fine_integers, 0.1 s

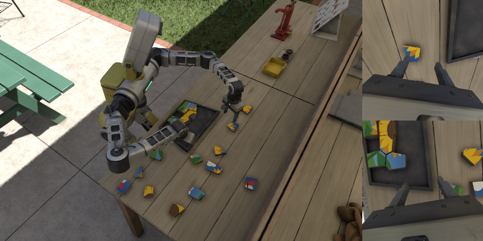R 368 -136 70, 6 41 -91, 99 -15 0, 73. L 538 91 76, 0 0 -100, -82 58 0, 65. Base. Camera 617 -871 1173, -22 59 -78, 94 35 0
36798,-13569,6958,-21481,-18366,-4606,7273,53836,9076,7617,14411,-27903,17,6539,0,0,0

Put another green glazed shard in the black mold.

39981,-18581,6980,-24521,-15927,-4186,7273,52617,3304,7398,14414,-27890,52,6539,-25,1,1
